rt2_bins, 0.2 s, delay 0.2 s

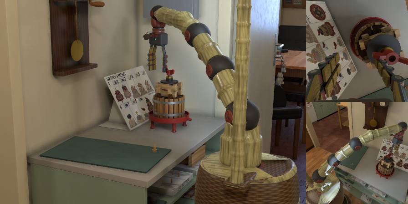R 663 -442 304, -1 1 -100, -96 27 1, 76. Base. Camera -570 1663 715, 50 -83 -24, -86 -52 0

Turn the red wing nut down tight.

0 108 132 128 129 127 156 108 128 128 128
